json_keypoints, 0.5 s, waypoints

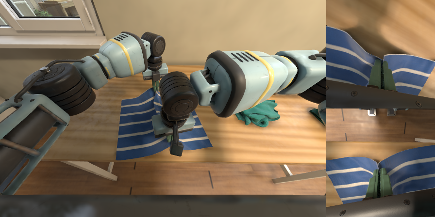R 375 -25 887, 0 2 -100, -23 97 1, 3. L 649 37 883, 0 0 -100, 22 -98 0, 3. Base. Head 0 50. Camera 210 0 1248, 64 0 -77, 0 -100 0
{"right": {"points": [375.1, -27.3, 1007.2, 378.0, -36.5, 887.1, 372.8, -14.4, 887.4]}, "left": {"points": [648.9, 37.7, 1003.4, 651.9, 26.3, 883.4, 646.8, 48.6, 883.4]}, "base": [0.0, 0.0, 0.000], "head": [0.000, 0.874]}

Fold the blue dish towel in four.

{"right": {"points": [376.9, -33.3, 1057.7, 380.8, -44.0, 937.6, 373.7, -19.6, 937.8]}, "left": {"points": [650.6, 43.4, 1054.1, 652.9, 33.5, 934.1, 647.5, 52.8, 934.1]}, "base": [0.0, -0.1, 0.000], "head": [0.000, 0.872]}
